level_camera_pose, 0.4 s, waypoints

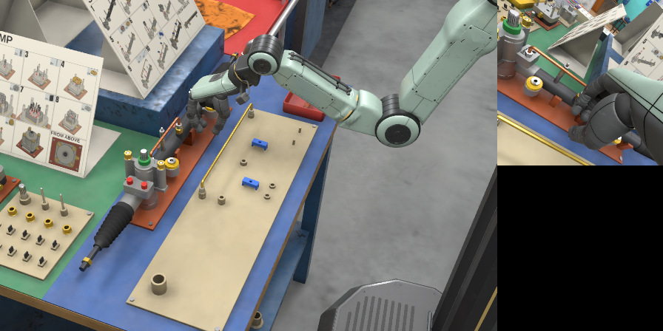R -47 1010 1234, -1 100 0, -93 -1 37, 19, tips 20 37 149, 31 75 150, 8 75 150, -13 48 80. Camera 2034, 3 68 74, 100 -5 0
R488752558499600500407499537019t500500500i500500500m500500500r500500500

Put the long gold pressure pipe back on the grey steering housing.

R501764566500600499406500535019r500500499
